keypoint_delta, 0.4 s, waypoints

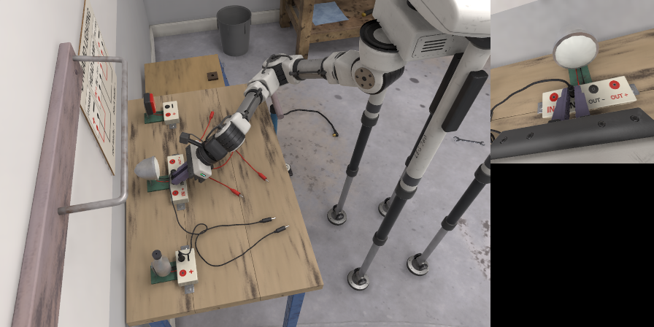R -227 949 687, -75 65 -14, -18 0 98, 11. Camera 992, -2 79 61, 100 2 0

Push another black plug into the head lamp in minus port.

R499497500504502485499502515
